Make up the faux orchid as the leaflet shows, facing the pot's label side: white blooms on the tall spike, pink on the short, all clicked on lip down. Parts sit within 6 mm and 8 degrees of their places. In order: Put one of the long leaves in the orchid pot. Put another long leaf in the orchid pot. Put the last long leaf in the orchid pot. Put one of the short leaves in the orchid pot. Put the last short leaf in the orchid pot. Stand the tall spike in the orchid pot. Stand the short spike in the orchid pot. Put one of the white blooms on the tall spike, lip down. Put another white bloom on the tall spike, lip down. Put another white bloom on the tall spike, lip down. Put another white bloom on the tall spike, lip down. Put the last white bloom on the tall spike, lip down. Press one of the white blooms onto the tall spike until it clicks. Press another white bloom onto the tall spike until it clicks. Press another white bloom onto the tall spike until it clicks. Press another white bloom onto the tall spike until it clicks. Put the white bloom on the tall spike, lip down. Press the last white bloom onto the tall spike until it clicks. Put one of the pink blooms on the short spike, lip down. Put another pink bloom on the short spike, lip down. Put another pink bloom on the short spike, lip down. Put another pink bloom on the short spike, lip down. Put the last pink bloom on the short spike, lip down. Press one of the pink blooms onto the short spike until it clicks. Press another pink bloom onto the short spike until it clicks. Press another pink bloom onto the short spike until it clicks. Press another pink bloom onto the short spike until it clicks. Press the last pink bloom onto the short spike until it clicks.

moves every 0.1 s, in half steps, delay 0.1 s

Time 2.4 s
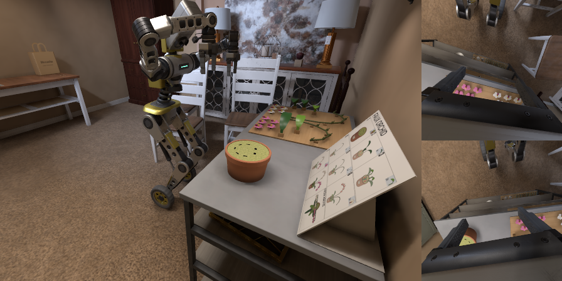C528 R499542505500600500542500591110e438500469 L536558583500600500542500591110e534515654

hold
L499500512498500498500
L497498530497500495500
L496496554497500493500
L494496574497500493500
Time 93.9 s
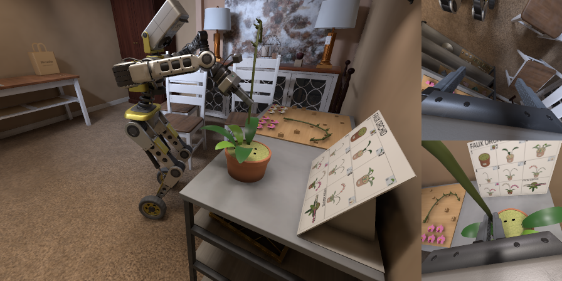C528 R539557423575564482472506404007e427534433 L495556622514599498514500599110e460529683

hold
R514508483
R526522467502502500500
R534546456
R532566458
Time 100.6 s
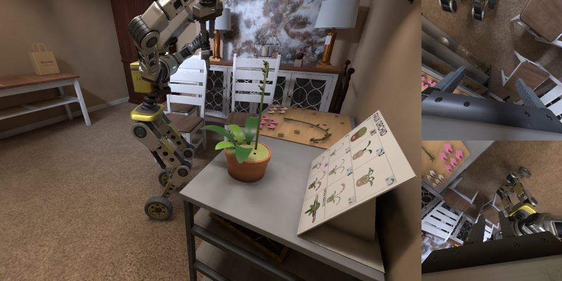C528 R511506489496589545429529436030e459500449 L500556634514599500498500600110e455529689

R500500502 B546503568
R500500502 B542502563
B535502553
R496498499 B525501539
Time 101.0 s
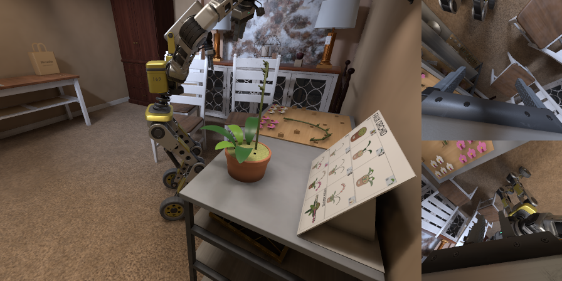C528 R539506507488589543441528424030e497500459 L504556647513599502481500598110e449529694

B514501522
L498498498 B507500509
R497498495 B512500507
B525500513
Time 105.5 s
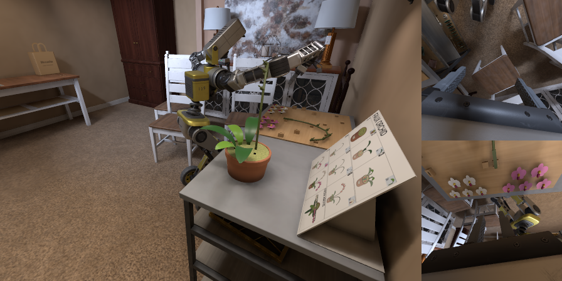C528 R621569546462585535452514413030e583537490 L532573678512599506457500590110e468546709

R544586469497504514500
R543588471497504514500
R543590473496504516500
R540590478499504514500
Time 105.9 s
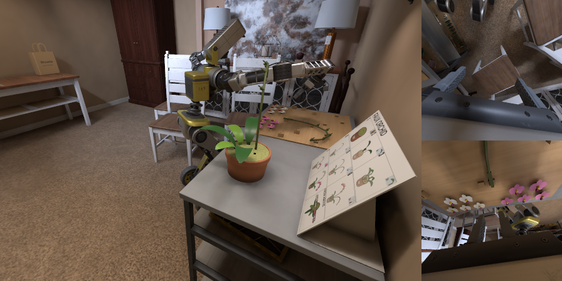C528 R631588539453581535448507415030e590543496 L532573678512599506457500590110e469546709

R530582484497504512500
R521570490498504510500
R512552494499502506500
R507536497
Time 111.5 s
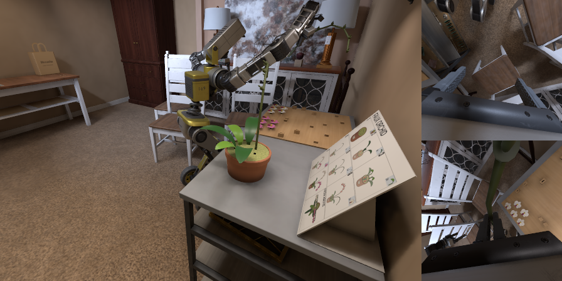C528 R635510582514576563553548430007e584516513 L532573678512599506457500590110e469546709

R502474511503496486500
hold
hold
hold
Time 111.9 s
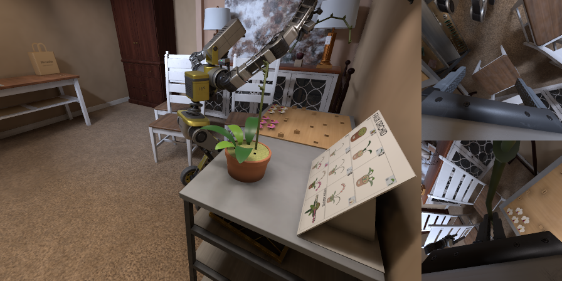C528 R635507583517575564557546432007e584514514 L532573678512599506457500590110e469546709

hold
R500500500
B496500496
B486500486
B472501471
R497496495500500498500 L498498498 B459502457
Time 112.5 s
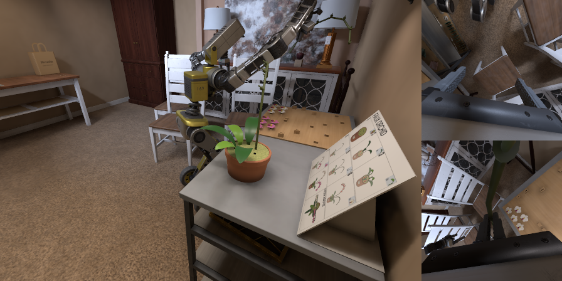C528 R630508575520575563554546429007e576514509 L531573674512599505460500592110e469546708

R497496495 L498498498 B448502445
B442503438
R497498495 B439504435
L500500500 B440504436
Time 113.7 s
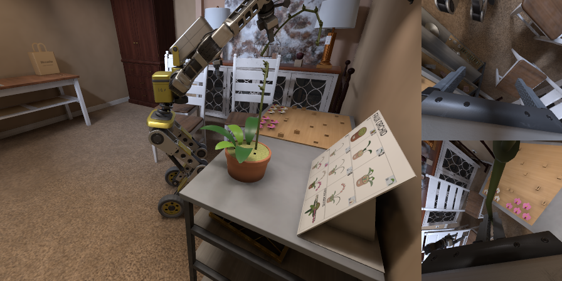C528 R574507513542575552525545414007e500514471 L518573641514599500497500600110e471546696

B499500461
B499500452
R498500498 B500500444
R498500498 B500500436
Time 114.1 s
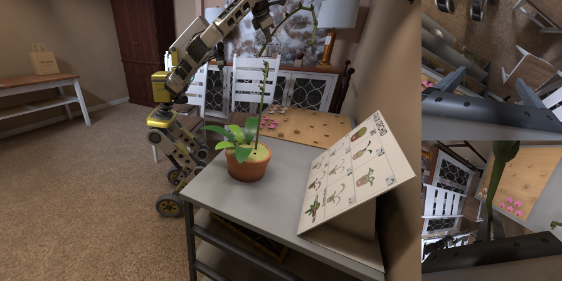C528 R566507497548575546514546412007e486515465 L527573631514599499509500600110e488546691

L500498498 B500500430
B500500425
B500500422
B500500419
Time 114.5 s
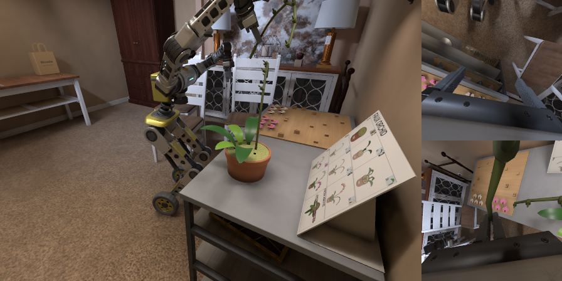C528 R547507472557574535494546411007e462515458 L538573611513599496531500595110e514546678

L500500500 B500500419
B500500420
B500500423
B500500427
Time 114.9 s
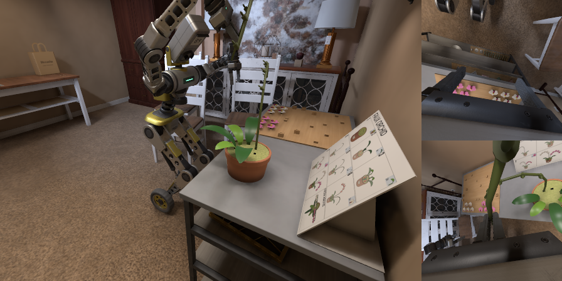C528 R521507450564574520473546415007e436515457 L546573588512599493552500585110e538546659

B500500432
B500500439
B500500447
B500500456
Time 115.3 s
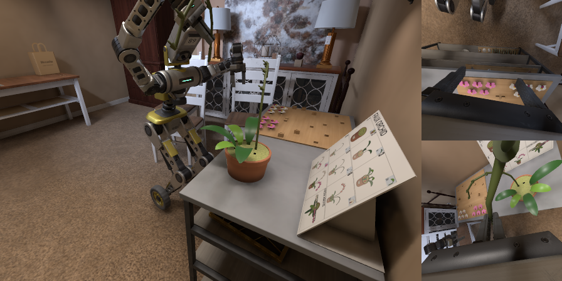C528 R498507438566574508458546422007e415515460 L548573569510599491567500574110e553546640

B500500465
R502500500 B500500475
L500500502 B500500486
R504500501
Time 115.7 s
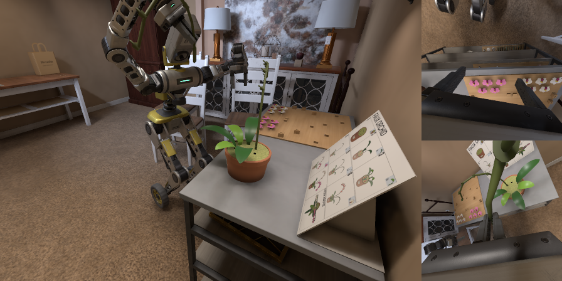C528 R487507434567574503452546425007e407515463 L547573561509599490573500568110e559546631

L502500502
hold
hold
hold
R513514495494498499500
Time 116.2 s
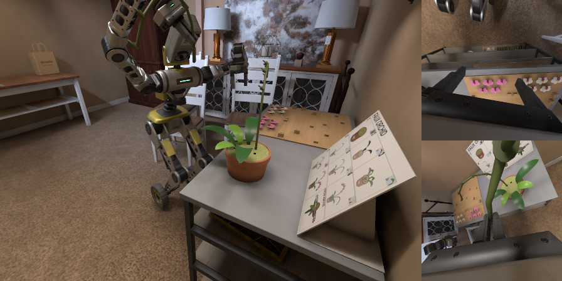C528 R488507434567575503452546425007e407515463 L547573561509599490573500568110e558546631

R532530487488496497500
R552548477484494496500
R563560473482492496500
R572568471480492496500
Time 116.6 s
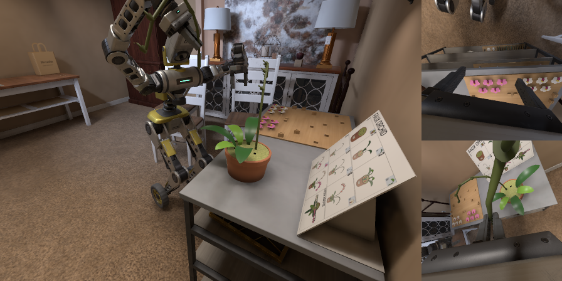C528 R498517430568573498456538419007e409518460 L547573561509599490573500568110e558546631

R574570470480494496500
R574568472480494496500
R576568472479492495500
R576566472477492495500
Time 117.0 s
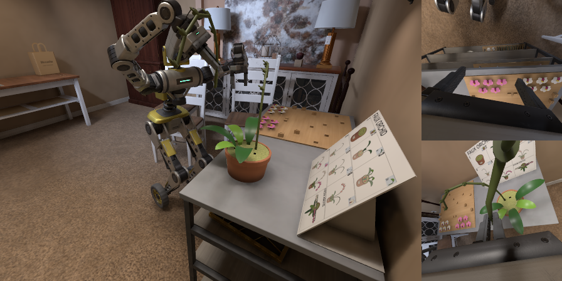C528 R512530425570571492461529413007e416524457 L547573561509599490573500568110e558546631

R576566472477492493500
R574566473477492493500
R570568473479494495500
R557564474482496496500e535524498
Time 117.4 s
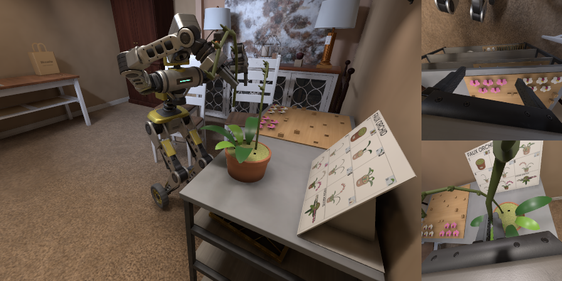C528 R528544419573566485468515407007e426531455 L547573561509599490573500568110e558546631

R542558479486496497500
R524544485490498498500
R515530489494498499500
R507514495
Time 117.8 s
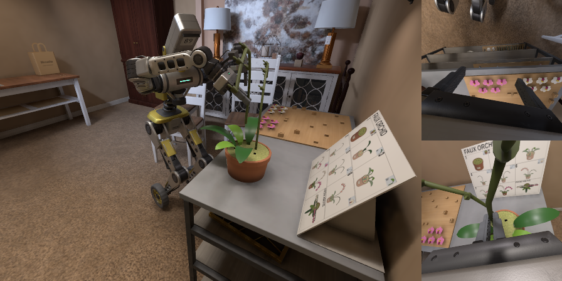C528 R535556415575564481470507405007e430535454 L547573561509599490573500568110e558546631

hold
hold
hold
R512510482
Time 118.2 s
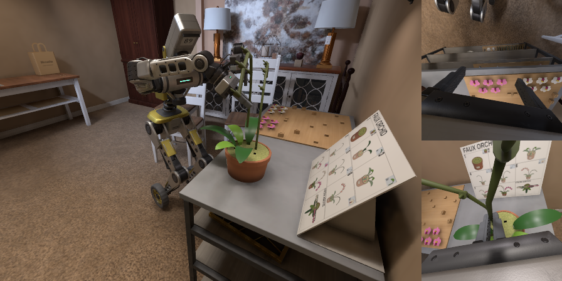C528 R536557414575564482471507405007e430535454 L547573561509599490573500568110e558546631

R526524467
R536550459
R534568458498500500500
R521576472
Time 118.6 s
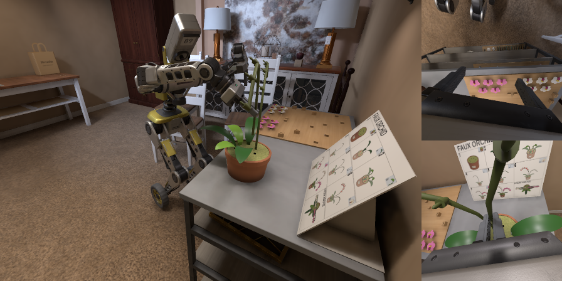C528 R542566406575564482471507404007e441543455 L547573561509599490573500568110e558546631

R509570488
R501554496
R500542498
R500530500
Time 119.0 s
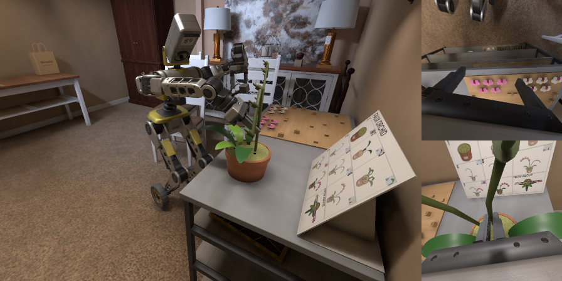C528 R544579405575563481471506405007e442549454 L547573561509599490573500568110e558546631

R500520502
R500512500
R500502498
hold
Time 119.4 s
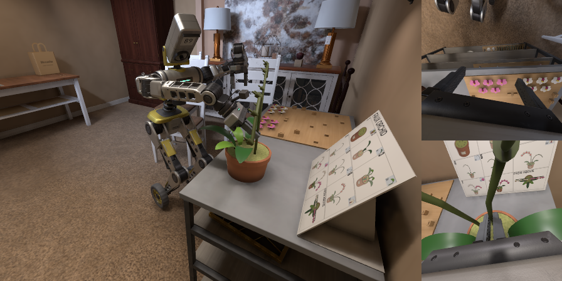C528 R544581405575563482471507405007e442550454 L547573561509599490573500568110e558546631

hold
hold
hold
R500498498
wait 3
R500516498
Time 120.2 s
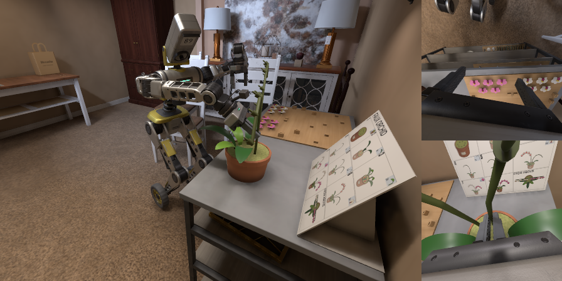C528 R544581405575563482471507405007e442550454 L547573561509599490573500568110e558546631

R500532498
R500542498
R500538498
R500530498
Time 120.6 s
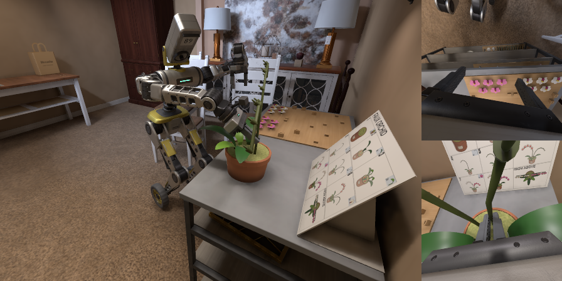C528 R544588405575563482471507405007e441554453 L547573561509599490573500568110e558546631

R500520498
R500510498
hold
hold
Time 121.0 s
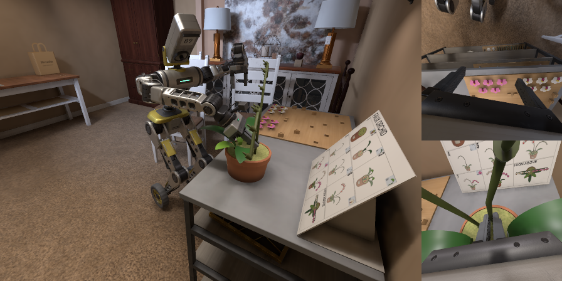C528 R544591405575563482471507405007e441555453 L547573561509599490573500568110e558546631

R500502498500500500512
hold
hold
hold
hold
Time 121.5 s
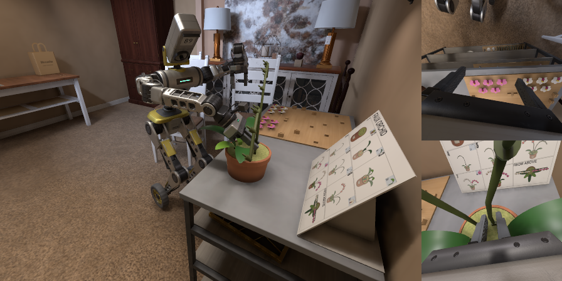C528 R544591405575563482471507405019e441555453 L547573561509599490573500568110e558546631

hold
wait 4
R483486504 L502500500500490502460
R463468510 L504502501500480502460
R443450516499500504500 L509506504497472503460
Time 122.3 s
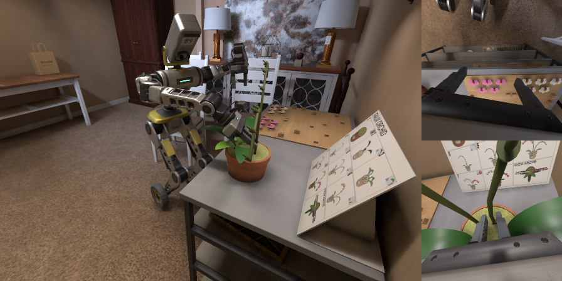C528 R540588406575563482471507405019e436552451 L548573561509599490568501573074e558546631

R434444522502498511500 L515508507497466503460
R427436531503500515500e433438497 L520510511497462503461
R422434538502500519500 L524512512497460503500
R420436546501500521500 L528514512495460505500
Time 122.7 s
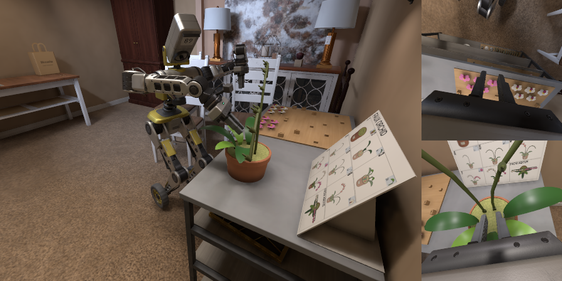C528 R523573413568571482470504405019e421540450 L553576563509599490542505591026e558549634

R419444551503500523500 L530514513495462505500
R414452556503500523500 L531514515495462503500
R411460560503500523500 L533514516497462503500
R408470561503500523500e439470517 L535514516497460503500
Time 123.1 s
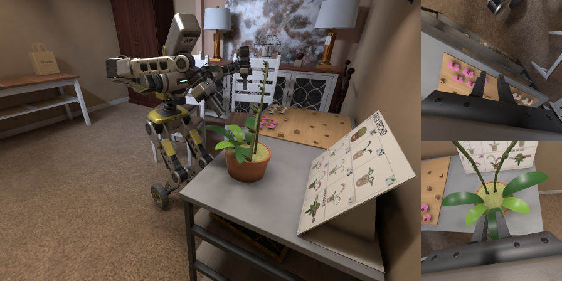C528 R507564424557580483470501405019e407532453 L559578566508599490518509598026e556552638

R406480563503498525500e440476519 L535514518497460503500
R404490564505498524500e439488517 L534514520495462503500
R404498564505500524500 L537514519495462503500
R404506564503500523500 L537514519497462503500
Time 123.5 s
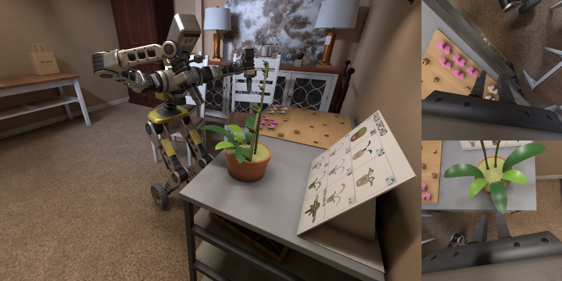C528 R485562439542590485470498405019e394529457 L567582570509599489485512598026e554556642

R404512564503500523500 L538514521497462503500
R404518564503500521500 L538514521497462503500
R406522565503500521500e445518516 L536514520497460505500
R406528563503502521500 L536512520497460505500
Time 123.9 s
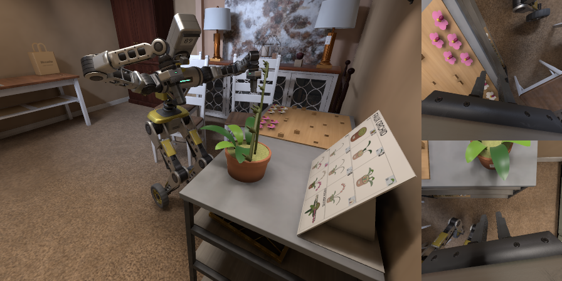C528 R467565451530594486470495405019e381533460 L574585574508599490461513591026e552558644

R408530561505502522500 L538512523497462503500
R418532555505500522500 L537512525497462503500
R430528546503500521500 L537512525497462503500
R450520532502500517500 L538512523497462503500
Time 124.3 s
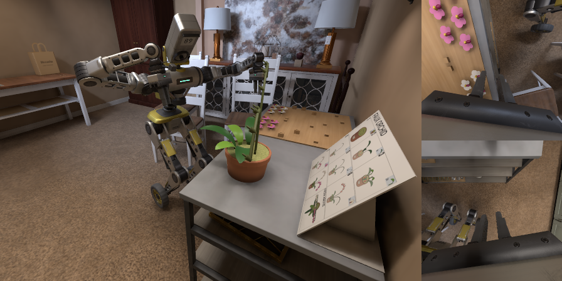C528 R450572463516598488470493405019e373539462 L582587579507599490436513576026e550559646

R469512518503500513500 L540512523499460504500
R486504509 L539510525499460506500
R497502503501500504500 L537510525499462504500
R500500500 L537510527499462504500
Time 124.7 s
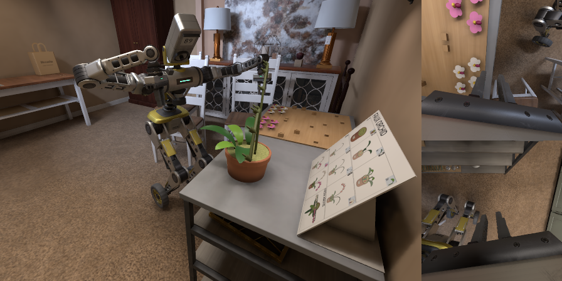C528 R446573466510599489470493405019e372540462 L592590585507599491415511551026e550560646

L537510525499462504500
L537510525499462504500
L535510526499462504500
L535510526499460504500
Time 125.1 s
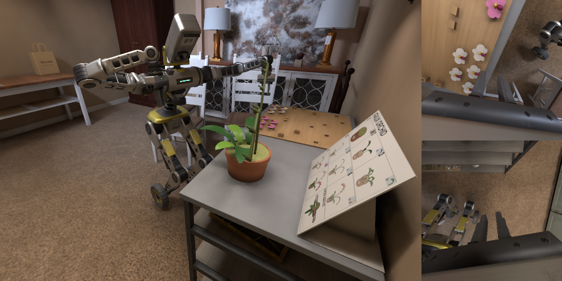C528 R446573465510599489470493405019e372540462 L599592590506599492404508528026e550560646

L535510526499460504500
L535510526501462504500
L535510526501462504500
L535510526501462504500
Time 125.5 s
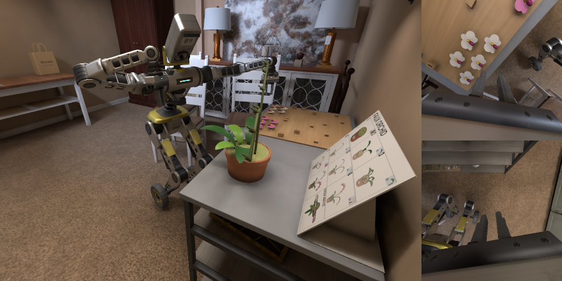C528 R446573465510599489470493405019e372540462 L606594595504600493400504499026e551559644

L535510526502460502500
L533510526502460502500
L531510525502462502500
L531512527502462502500
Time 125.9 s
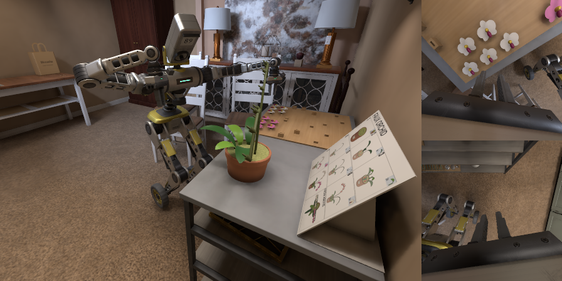C528 R446573465510599489470493405019e372540462 L614596601503600495404502471026e553558642

L531514527502462502500
L529514525501462504500
Re500500500 L528516523503460503500e510488484
L526518522503460503500
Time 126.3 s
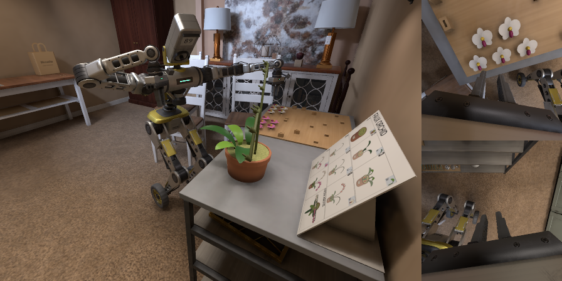C528 R446573465510599489470493405019e372540462 L620599606501600498417500444026e555557639

L526518520502462502500
L522526519502462502500
L519526517502462500500
L513528513502464500500
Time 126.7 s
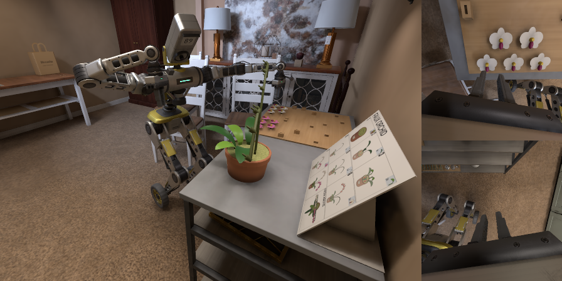C528 R446573465510599489470493405019e372540462 L625604611500600499436499423026e557556636

L510528508502470500500
L505524505502478500500
L502518502502486500500
L502510500500494500500
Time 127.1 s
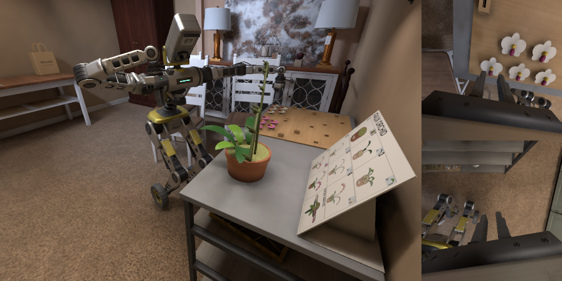C528 R446573465510599489470493405019e372540462 L626609612500600500451500413026e558557635

hold
hold
hold
L500520502
L499540504
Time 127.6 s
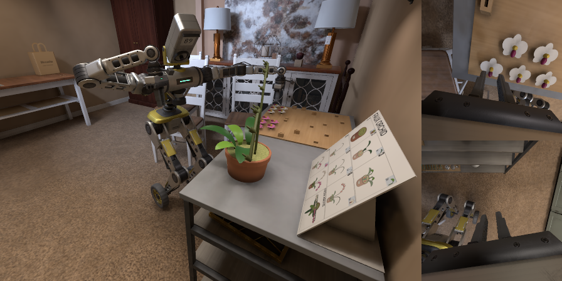C528 R446573465510599489470493405019e372540462 L626611612500600500451500413026e558557635

L502544502
L502534500
L500518500
hold
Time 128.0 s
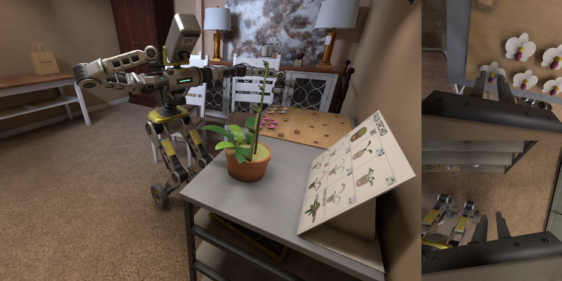C528 R446573465510599489470493405019e372540462 L627618612500600500451500413026e558559635

hold
L500500500500502500474
hold
L500500500500500500500
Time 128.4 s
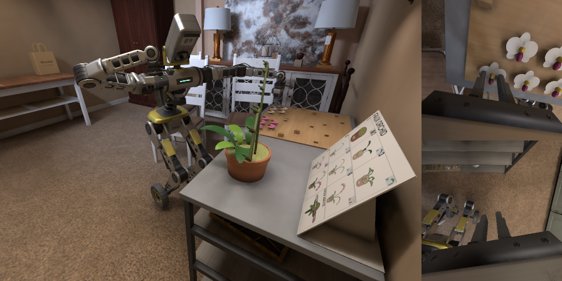C528 R446573465510599489470493405019e372540462 L626618612500600500450500413010e558559635

hold
hold
hold
L500476498
L497450493498500498500
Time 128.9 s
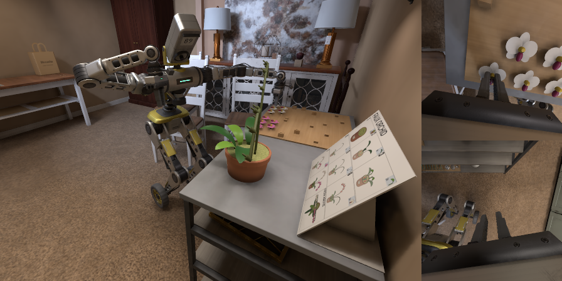C528 R446573465510599489470493405019e372540462 L626617612500600500451500413010e558558635

L488432473498498491500
L475428449495496485500
L463432428493496484500
L455442418493496484500
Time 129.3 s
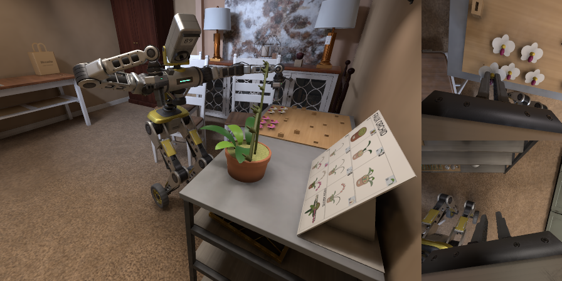C528 R446573465510599489470493405019e372540462 L620600600511599496453502412010e555558640

L452450411495496487500
L451454409495496487500
L451456407493498486500
L451458409493498486500
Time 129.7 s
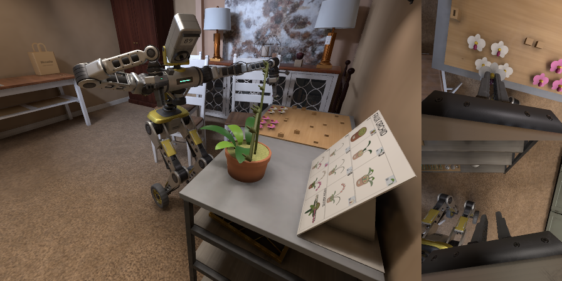C528 R446573465510599489470493405019e372540462 L611592583521598493455503411010e555557640

L451458409493498486500
L451458409493496486500e514474472
L451456409493496486500
L450454411493496486500
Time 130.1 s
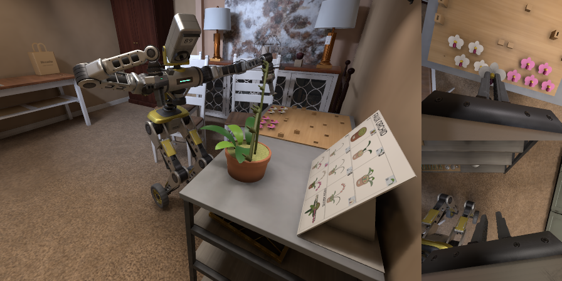C528 R446573465510599489470493405019e372540462 L600582564532594489458504409010e558552634

L448458411492498488500
L448456412493498486500
L448454412493496486500
L446452414493496486500
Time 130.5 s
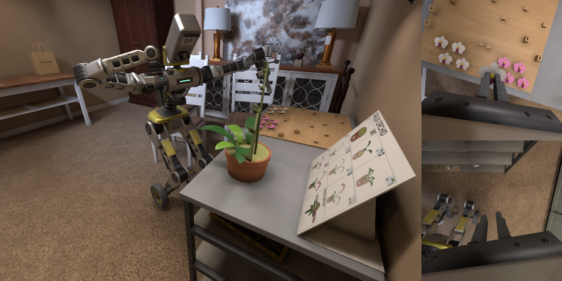C528 R446573465510599489470493405019e372540462 L589573545541590485461503408010e562545622

L446452414493496486500e508448428
L445452416493496486500
L443450417493498486500
L443450417493498486500
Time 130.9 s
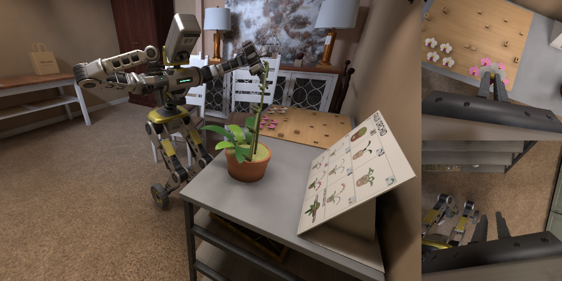C528 R446573465510599489470493405019e372540462 L577562527551584482463502407010e563534606

L442450419493496486500
L440450419493496486500
L440450421493496484500
L440448421493498484500e452442420
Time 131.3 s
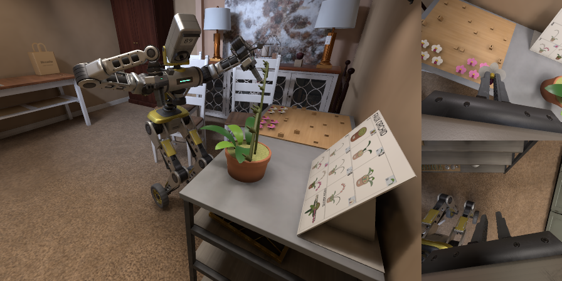C528 R446573465510599489470493405019e372540462 L564552510560577480466501406010e558525586

L439448423493498486500e439436427
L437448422491496486500e433444425
L438452420491496484500e424448428
L442452419491498484500e422456429
